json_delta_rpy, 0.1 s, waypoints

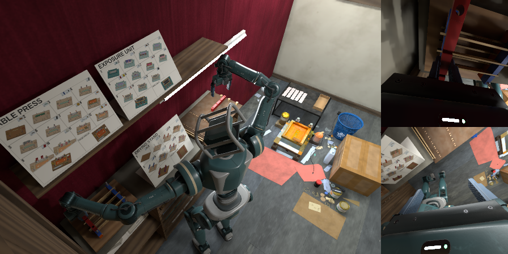R 372 -238 498, 0 0 -100, 0 -100 0, 110. L 258 751 153, 0 0 -100, 31 -95 0, 19. Base. Camera -489 525 1430, 57 -36 -74, -54 -84 -1

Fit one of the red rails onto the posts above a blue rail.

{"right": {"position": {"x": 0.2, "y": -0.2, "z": 0.4}}, "left": {"position": {"x": -0.5, "y": 0.1, "z": -19.8}, "rotation": {"roll": 0.1, "pitch": 0.0, "yaw": 0.0}, "grip": 0.00}, "base": {"forward": -0.2, "left": 0.3, "turn_left": 0.0}}
